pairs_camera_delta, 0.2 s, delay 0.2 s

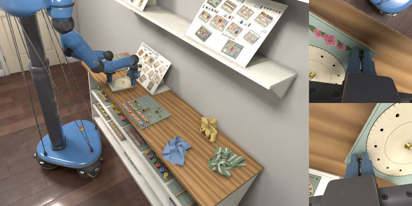R -177 -157 1829, -10 78 62, -92 -30 24, 8. L -374 -189 1839, -10 78 62, -78 -45 44, 8. Base. Camera 1862, 10 -78 -61

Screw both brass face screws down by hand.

R: position x=-1 y=+0 z=+1 rotation rx=+0.1 ry=+0.0 rz=+0.0 grip=+15 | L: position x=+0 y=+0 z=+0 rotation rx=-0.5 ry=+4.3 rz=+3.4 grip=+15 | base forward=+0 left=+0 turn_left=+0.0
